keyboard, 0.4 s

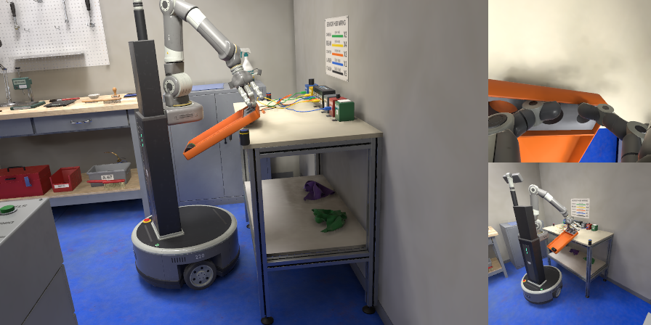R 23 327 1889, 35 91 -23, 8 -28 -96, 23, tips 0 -24 158, 30 125 157, 0 22 160, -30 122 159. Base. Camera 1274, -2 30 95, 100 8 0

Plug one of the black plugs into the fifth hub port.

> d17 f1 w8 e2 j2 z2
